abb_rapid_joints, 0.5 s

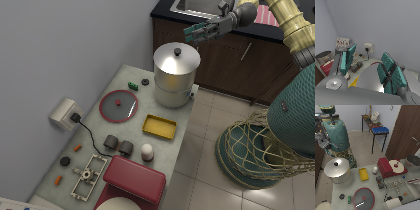R joints 132 59 72 133 40 46 108, 697 -108 421, 89 43 -16, 33 -84 -43, 64. Torso joints 453. Camera 784 465 805, 4 -53 -85, -100 -9 0
MoveAbsJ [131.5,58.7,71.5,133.1,39.5,45.5,107.6], vmax, fine, tool0;
g_MoveTo 63.7;
Set_torso [452.9];

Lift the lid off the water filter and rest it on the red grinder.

MoveAbsJ [143.1,50.6,65.0,123.7,80.4,60.9,77.5], vmax, fine, tool0;
